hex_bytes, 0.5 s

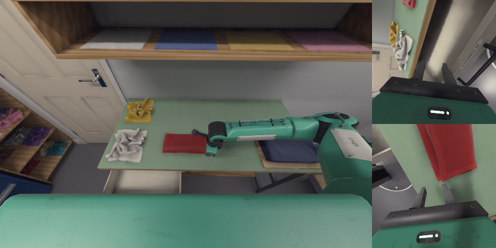R 122 622 300, -2 100 9, 21 -8 97, 42. L -265 683 66, -1 61 79, 19 78 -60, 43. Base. Head 0 52. Camera 1527, 0 79 61, 100 0 0

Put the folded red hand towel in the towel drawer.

81A8A280E849843AA18E49584E8A806FB7BE58892D800800800800800
